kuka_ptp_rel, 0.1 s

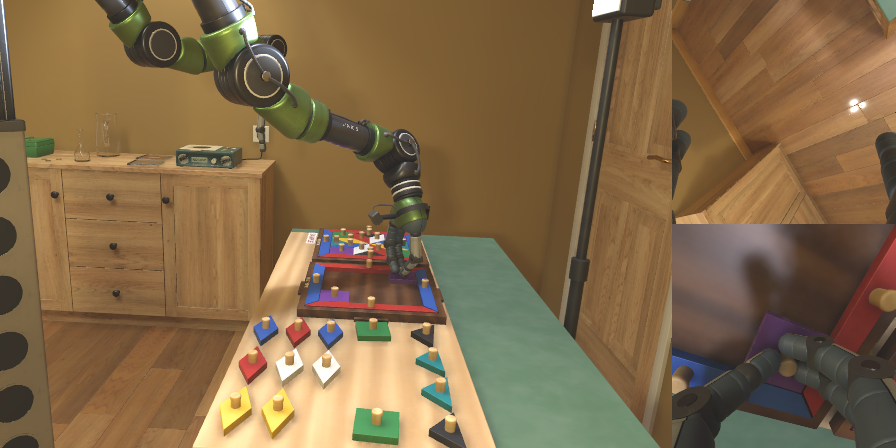R joints 13 22 51 -35 -77 -76, 548 -378 48, 5 10 -99, 30 95 11, 3, tips 0 -10 145, 12 5 145, -12 13 147. L joints 0 37 62 0 -110 0, 727 221 255, 48 0 -88, -88 0 -48, 126, tips 0 75 145, 12 -74 147, -12 -74 147. Torso joints 831. Base. Camera -350 -1049 427, 70 67 -25, 70 -71 4

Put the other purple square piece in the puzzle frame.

R: PTP_REL {A1 0.00, A2 -0.01, A3 0.12, A4 0.05, A5 -0.23, A6 0.14}
R: GRIP(4.4)
R: SET_thumb({thumb_x 0.0, thumb_y -1.6, thumb_z 0.2})
R: SET_index({index_x 0.0, index_y 1.8, index_z -0.1})
R: SET_middle({middle_x 0.0, middle_y 2.2, middle_z 0.1})
